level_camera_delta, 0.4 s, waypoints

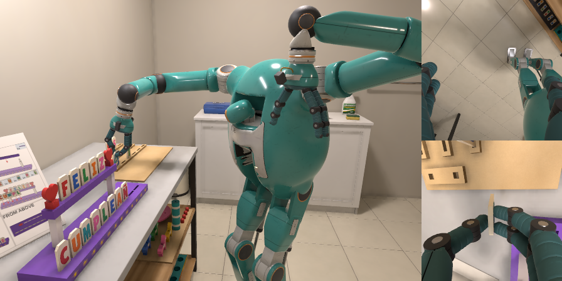R -362 358 1096, -27 96 4, 95 27 -14, 2, tips 0 -11 145, 12 9 146, -12 8 146. L 211 163 715, 0 100 0, -56 0 83, 126, tips 0 75 145, 12 -74 147, -12 -74 147. Base. Camera 488, 0 27 96, 100 0 0

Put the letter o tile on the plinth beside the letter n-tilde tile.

R592499368501500505498t500507497i500494497m500495498 L500500500500500500500 B500500500
